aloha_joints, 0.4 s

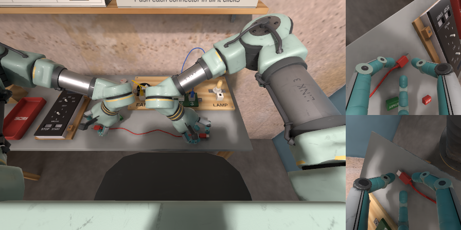R joints 99 2 -118 111 -120 120 159, 353 -106 34, -5 -62 -79, 7 78 -62, 38, tips 0 -27 147, 24 14 146, -24 14 146. L joints 98 36 -120 127 -150 131 129, 388 301 36, 5 61 -79, 7 79 61, 38, tips 0 26 147, 24 -14 147, -24 -14 147. Torso joints 339. Base. Head 0 54. Camera 99 1 513, 58 0 -82, 0 -100 0
[1.708, 0.624, -2.088, 2.223, -2.625, 2.294, 2.260, 0.27, 0.000, 0.026, 0.147, 0.024, -0.014, 0.147, -0.024, -0.014, 0.147, 1.722, 0.037, -2.051, 1.943, -2.086, 2.103, 2.769, 0.27, 0.000, -0.027, 0.147, 0.024, 0.014, 0.146, -0.024, 0.014, 0.146, 0.339, 0.000, 0.000, 0.000, 0.001, 0.951]

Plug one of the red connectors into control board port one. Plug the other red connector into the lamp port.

[1.673, 0.657, -2.118, 2.206, -2.669, 2.254, 2.260, 0.16, 0.000, 0.017, 0.147, 0.018, -0.010, 0.147, -0.016, -0.009, 0.147, 1.691, 0.065, -2.083, 1.958, -2.121, 2.077, 2.787, 0.18, 0.000, -0.019, 0.147, 0.018, 0.011, 0.146, -0.018, 0.011, 0.146, 0.339, 0.000, 0.000, 0.000, -0.001, 0.949]
